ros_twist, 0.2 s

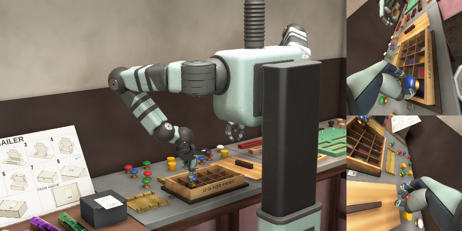R 420 -259 909, -2 0 -100, 62 78 -1, 13, tips 13 26 104, 20 52 105, 5 52 105, -8 34 55. L 268 90 860, -1 0 -100, -70 71 0, 19, tips 13 -17 105, 13 -60 106, 5 -37 57, -8 -35 50. Base. Camera -992 1035 1451, 80 -55 -22, -57 -82 -3

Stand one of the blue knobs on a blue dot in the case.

right_twist: {linear: {x: 0.000, y: 0.000, z: 0.000}, angular: {x: 0.00, y: 0.00, z: 0.00}}
right_gripper: {position: 0.013}
right_thumb: {thumb_x: 0.000, thumb_y: 0.000, thumb_z: 0.000}
right_index: {index_x: 0.000, index_y: 0.000, index_z: 0.000}
right_middle: {middle_x: 0.000, middle_y: 0.000, middle_z: 0.000}
right_ring: {ring_x: 0.000, ring_y: 0.000, ring_z: 0.000}
left_twist: {linear: {x: -0.008, y: 0.003, z: -0.033}, angular: {x: 0.06, y: 0.05, z: 0.01}}
left_gripper: {position: 0.004}
left_thumb: {thumb_x: 0.000, thumb_y: 0.000, thumb_z: 0.000}
left_index: {index_x: 0.000, index_y: 0.000, index_z: 0.000}
left_middle: {middle_x: 0.000, middle_y: 0.000, middle_z: 0.000}
left_ring: {ring_x: 0.000, ring_y: 0.000, ring_z: 0.000}
cmd_vel: {linear: {x: 0.000, y: 0.000}, angular: {z: 0.00}}
